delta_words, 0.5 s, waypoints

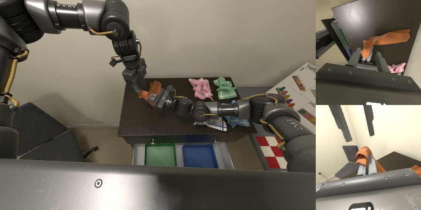R -66 505 390, -91 9 41, 41 0 91, 4. L -83 438 391, 13 99 -5, 41 0 91, 44. Base. Camera 1051, 0 84 54, 100 0 0

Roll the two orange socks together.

R tipnear 6 tipleft 3 close 4 L left 22 up 4 away 4 cw 4 tipright 1 open 1 B500500500
